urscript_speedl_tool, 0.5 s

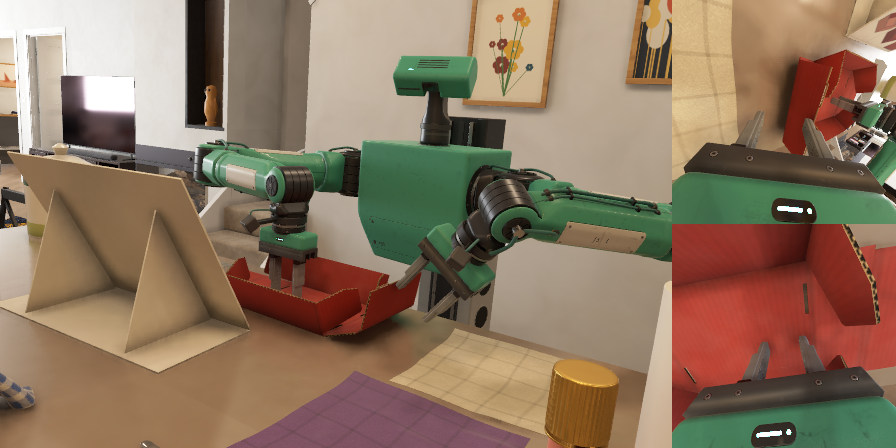R -78 351 1044, 0 100 0, -81 0 59, 44. L 148 290 860, -50 78 37, -62 -62 48, 57. Base. Camera 1286, 1 20 98, 100 -6 0

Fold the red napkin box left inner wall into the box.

speedl(in_tool([0.000, 0.000, 0.000, 0.00, 0.00, 0.00]), a=5) # right
rq_move(154) # right
speedl(in_tool([0.000, 0.033, 0.025, -0.32, -0.01, 0.00]), a=5) # left
rq_move(110) # left
set_base([0.000, 0.000, 0.000])
